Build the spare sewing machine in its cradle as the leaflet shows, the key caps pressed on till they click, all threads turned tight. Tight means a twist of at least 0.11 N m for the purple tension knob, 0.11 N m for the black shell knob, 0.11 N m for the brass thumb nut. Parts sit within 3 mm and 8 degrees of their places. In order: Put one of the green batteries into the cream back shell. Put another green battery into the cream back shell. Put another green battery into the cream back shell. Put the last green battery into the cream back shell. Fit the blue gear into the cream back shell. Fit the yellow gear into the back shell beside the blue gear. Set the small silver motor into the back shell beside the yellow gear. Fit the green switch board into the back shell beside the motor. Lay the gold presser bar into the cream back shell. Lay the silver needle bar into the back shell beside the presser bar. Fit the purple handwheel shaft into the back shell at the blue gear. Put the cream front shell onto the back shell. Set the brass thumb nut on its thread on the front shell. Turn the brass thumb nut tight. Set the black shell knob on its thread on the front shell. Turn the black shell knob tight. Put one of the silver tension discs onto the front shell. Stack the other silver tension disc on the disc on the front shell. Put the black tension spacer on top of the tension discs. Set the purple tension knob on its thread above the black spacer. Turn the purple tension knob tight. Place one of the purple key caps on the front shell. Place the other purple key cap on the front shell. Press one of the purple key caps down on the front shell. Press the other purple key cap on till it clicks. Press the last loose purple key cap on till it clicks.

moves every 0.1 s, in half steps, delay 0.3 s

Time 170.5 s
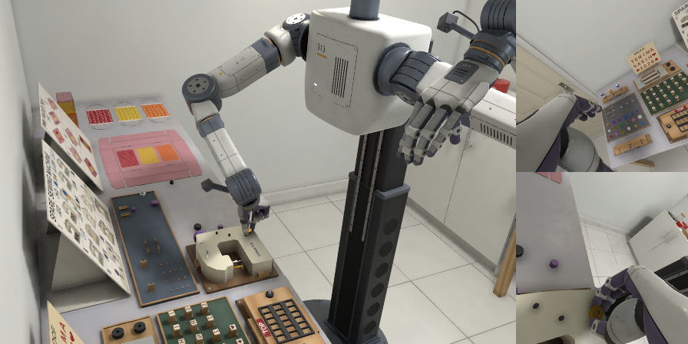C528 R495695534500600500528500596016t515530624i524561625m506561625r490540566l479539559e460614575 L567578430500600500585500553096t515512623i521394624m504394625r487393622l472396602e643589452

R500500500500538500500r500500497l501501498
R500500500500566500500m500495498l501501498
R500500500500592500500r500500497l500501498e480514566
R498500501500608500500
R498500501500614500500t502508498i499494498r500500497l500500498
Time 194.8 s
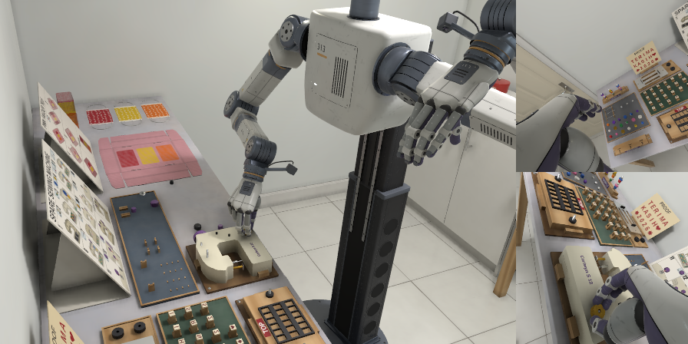C528 R495695534501600500456500410013t515533623i524561625m506562625r490541558l479540553e487647638 L566578430500600500585500553096t515512623i521394624m504394625r487393622l472396602e643589452

R500502500500552500500t505516495m499491497r500501499l500501499
R500502500503548501500t507518494i498493498m500490496
R498500501503536501500t509520493i498492497m500488495e535518475
R500500500500498500500r500501500
Rt510520493
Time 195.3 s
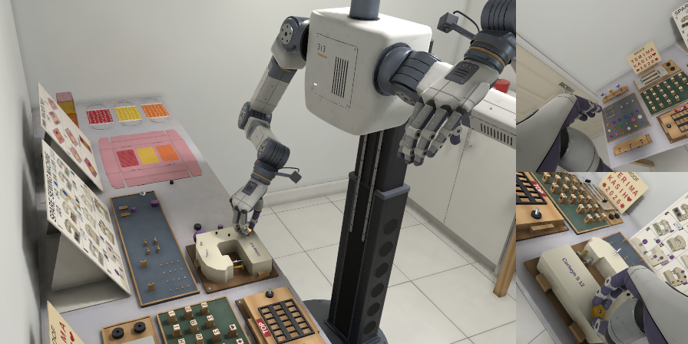C528 R495695534501600500424500435013t510533623i524559624m506563625r490542556l478542551e500655633 L567578430500600500585500553096t515512623i521394624m504394625r487393622l472396602e643589452

Rm499486494
hold
Rt502519493
hold
R498500501500508500500
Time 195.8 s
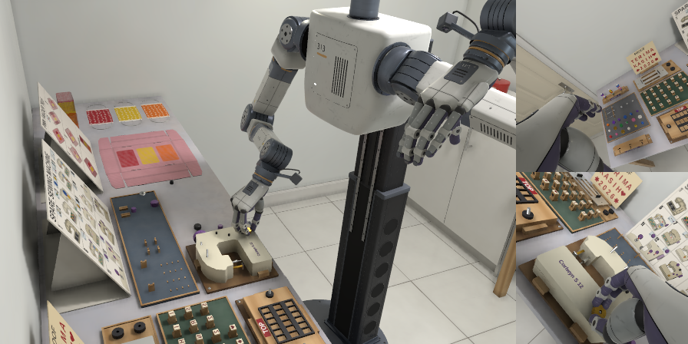C528 R495695534501600499424500434011t517534623i524559624m506563625r490543556l478542551e499654633 L566578430500600500585500553096t515512623i521394624m504394625r487393622l472396602e643589452

R498500501500520500500
R498500501500530500500
R498500501500532500500
R499500503500524500500
Ri499495499m499485494
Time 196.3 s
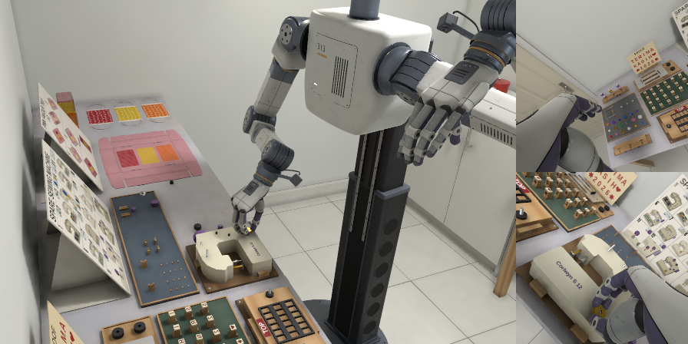C528 R495695534501600499418500443011t516534623i524558624m507564625r490543556l478542551e503656631 L567578430500600500585500553096t515512623i521394624m504394625r487393622l472396602e643589452

hold
hold
Rm499483493
R500500500500500500500
hold
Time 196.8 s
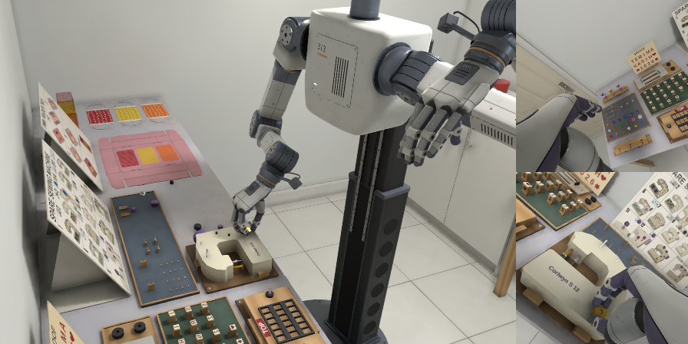C528 R495695534501600499413500452012t515534623i524558625m507564626r490543556l478542551e506658629 L567578430500600500585500553096t515512623i521394624m504394625r487393622l472396602e643588452

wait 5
Rt506519493m498483492
Rt505517494i499496498m498485493
R498500501t502507498i499498499m499494498
R497500504500502500500t500499500i500501500m501501500
Rt500497500i500503500m501503500
Rt500496500i500505500m501505500
R498502501502502499500t500494500i500508500m499505500r500498503l500499503
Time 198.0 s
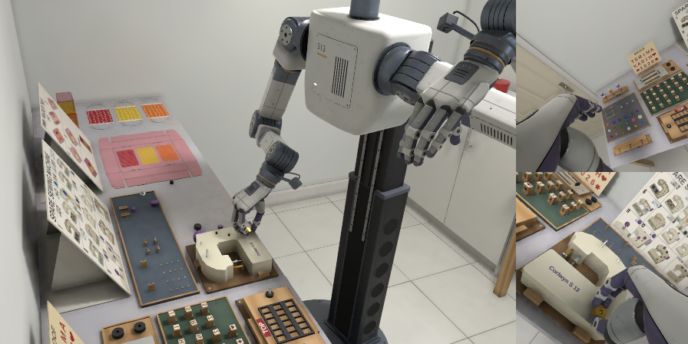C528 R495695534501600499413500451013t514533624i524558624m507565626r490543556l478542551e506658629 L567578430500600500585500553096t515512623i521394624m504394625r487393622l472396602e643589452

Ri499509501m499503500r500499503
R500500500t501496501i500505501m499502500r500498506l501498506
Rm499501500r500500504l500499503
Rr500499502l500500503
R500498500r500500502l500500502
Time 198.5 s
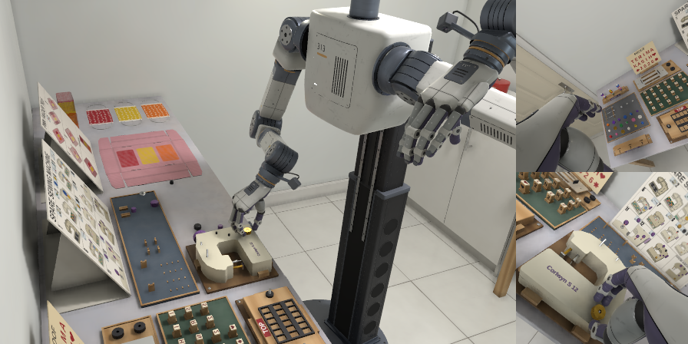C528 R495695534501600500412501452028t514526624i524569625m507570625r490542560l478540554e506658629 L567578430500600500585500553096t515512623i521394624m504394625r487393622l472396602e643588452

R500490500m500499500
R500482500m500498500r500500502
R502482499r500500502l501500501
hold
R500498500
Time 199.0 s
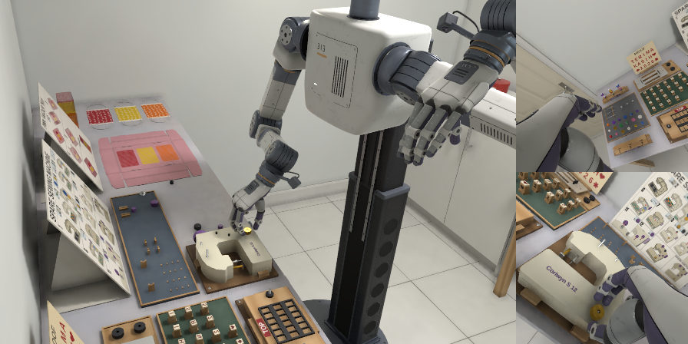C528 R495693534501600500412501452029t515525625i524569625m506569625r490541564l478540558e506658629 L566578430500600500585500553096t515512623i521394624m504394625r487393622l472396602e643589452

Rr500499501l500499501
hold
hold
hold
R498500501
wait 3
R495482503500498500500
R484466508500496500500
R456462523498486501500
